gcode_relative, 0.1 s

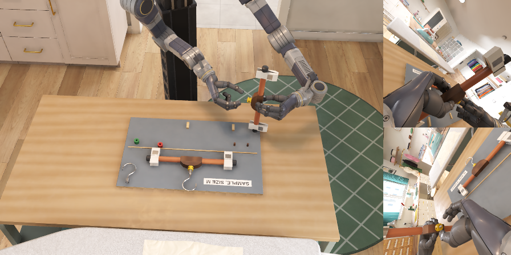R 491 16 176, 60 80 -2, 68 -53 -51, 27, tips 15 26 124, 24 68 125, 6 68 126, -10 40 66, -21 39 60. L 539 80 170, -52 -86 0, -86 52 0, 16, tips 16 -31 124, 24 -62 125, 7 -61 125, -10 -43 55, -22 -42 50. Base. Camera 1444 -514 1266, -61 22 -76, 34 94 0

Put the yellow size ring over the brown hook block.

T1 G91 G1 X-2.0 Y-2.6 Z0.3 A0.0 B0.0 C0.0 S27.6
T2 G91 G1 X0.0 Y0.0 Z0.0 A0.0 B0.0 C0.0 S1.6
